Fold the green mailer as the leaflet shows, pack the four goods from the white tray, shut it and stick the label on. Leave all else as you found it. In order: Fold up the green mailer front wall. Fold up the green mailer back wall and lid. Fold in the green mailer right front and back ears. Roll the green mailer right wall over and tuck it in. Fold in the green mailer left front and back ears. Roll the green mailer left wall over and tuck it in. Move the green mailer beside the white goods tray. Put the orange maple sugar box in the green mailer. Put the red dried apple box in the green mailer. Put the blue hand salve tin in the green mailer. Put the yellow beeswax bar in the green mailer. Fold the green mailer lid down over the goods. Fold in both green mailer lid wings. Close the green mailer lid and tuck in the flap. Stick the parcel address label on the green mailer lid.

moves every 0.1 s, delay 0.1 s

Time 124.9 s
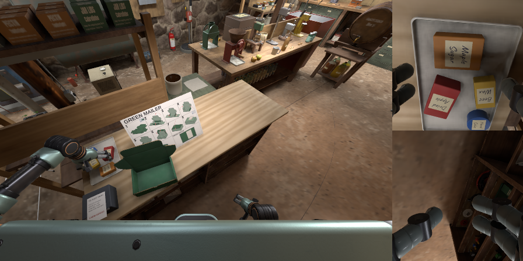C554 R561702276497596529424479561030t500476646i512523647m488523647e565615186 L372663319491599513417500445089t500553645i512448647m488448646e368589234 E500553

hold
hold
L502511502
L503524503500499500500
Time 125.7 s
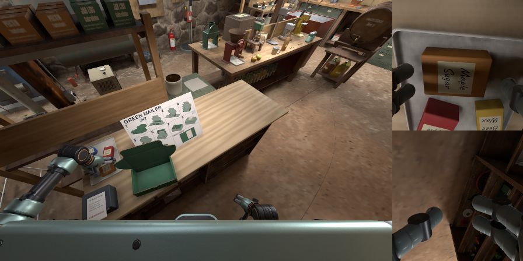C554 R561702276497596529424479561030t500476646i512523647m488523647e564615186 L372679318491599513417500444089t500553645i512448647m488448646e378603233 E500553

L500507501
hold
hold
hold
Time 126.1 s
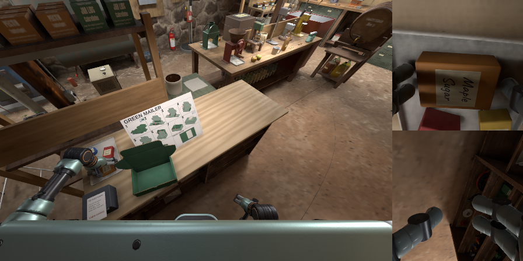C554 R561702276497596529424479561030t500476646i512523647m488523647e564615186 L371683319491599513417500444089t500553645i512448647m488448646e381607234 E500553

Lt500492500i500508500m500509500
L501499499t500488500i500512500m500512500
Li500512500m500512500
Lt500493500i500505500m500505500
Lt500503500i500502500m500502500
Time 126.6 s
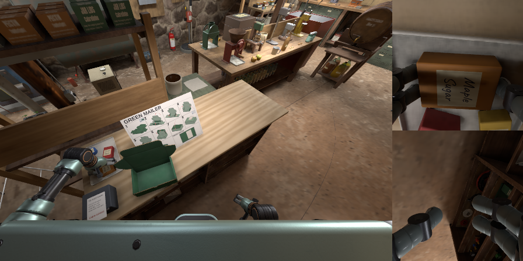C554 R561702276497596529424479561030t500476646i512523647m488523647e564615186 L371683319491599513417500444072t500545645i512457647m488456646e381607234 E500553

Lt500496501i500506500m500506500
Lt500489499i500510499m500511499
Lt500486499i500511499m500511499
L500496499t500484498i500514498m500514498
L501489499t500484498m500515498
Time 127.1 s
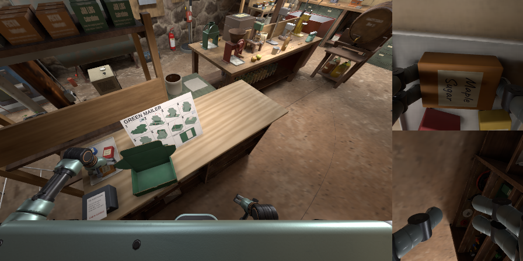C554 R561702276497596529424479561030t500476646i512523647m488523647e564615186 L371683319491599513417500444070t500545645i512458647m488458646e381607234 E500553

L505477495498501501500m500514499
L512464487495502502500t500483498
L517456478491504503500
L519455472489504504500
